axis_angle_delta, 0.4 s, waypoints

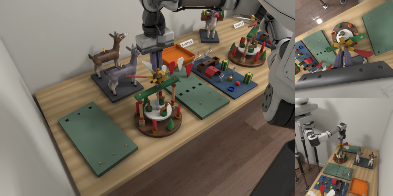R 613 154 262, -5 -3 -100, -9 100 -3, 6. Base. Camera 43 370 679, 71 -22 -67, -33 -94 -4

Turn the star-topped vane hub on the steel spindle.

position: 0.0 0.0 0.0; gripper: 2.0
base: 0.0 0.0 0.0
